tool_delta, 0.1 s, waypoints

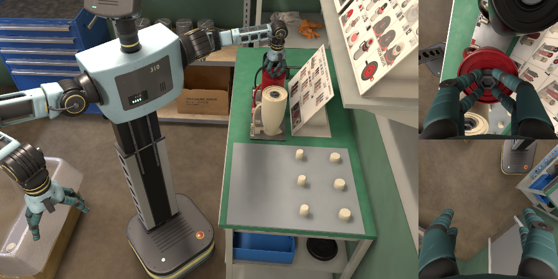R -424 793 494, 0 100 0, 81 0 58, 112, tips 19 -66 131, 19 66 131, -19 66 131, -19 -66 131. L 269 1020 1406, 0 100 0, 97 0 26, 14, tips 20 13 131, 19 -17 132, -19 -15 131, -19 14 131. Base. Camera 1284, -3 72 69, 100 4 0

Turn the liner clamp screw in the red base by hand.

R500500500 L500500502500500599487t498487495i500518493m500516494r500484493 B500500500
